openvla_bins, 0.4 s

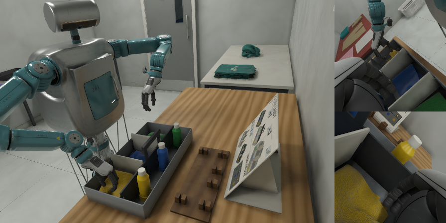R -229 287 866, 11 89 44, 91 9 -41, 32, tips 15 24 124, 21 70 125, 4 71 126. L -83 -28 1092, 9 89 45, 41 -45 80, 45, tips 15 -17 124, 21 -76 126, 4 -77 125. Base. Camera 678, -9 -89 -45

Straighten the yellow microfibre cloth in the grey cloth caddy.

130 144 136 128 128 128 84 128 128 128 128 128 128 128 128 128 128 128 128 128 128 128 118 128 128 128 128 128 128 128 128 128 128 128 128
